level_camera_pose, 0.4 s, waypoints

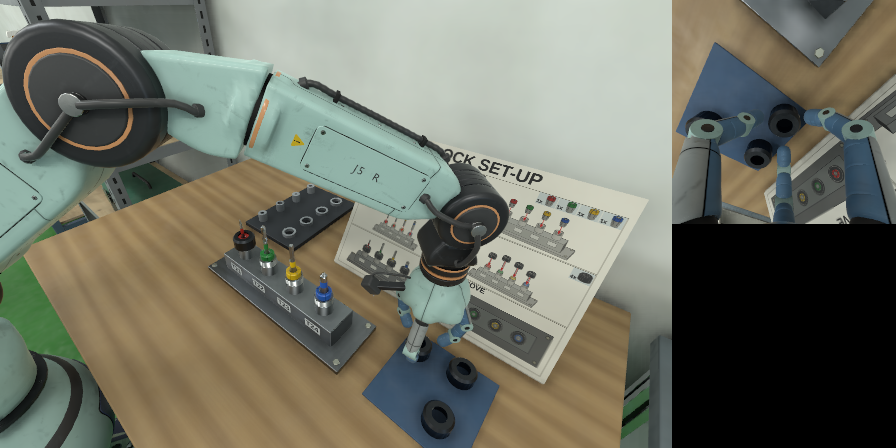R 141 438 292, -1 100 1, 55 0 83, 52, tips 0 -34 146, 30 17 147, -29 17 147. Base. Camera 481, 1 59 80, 100 -1 0
R535610323499600501555500583052t500500500i500500500m500500500 B500500500

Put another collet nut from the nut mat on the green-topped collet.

R535614323499600501555500583041t500510500i496497500m504498500
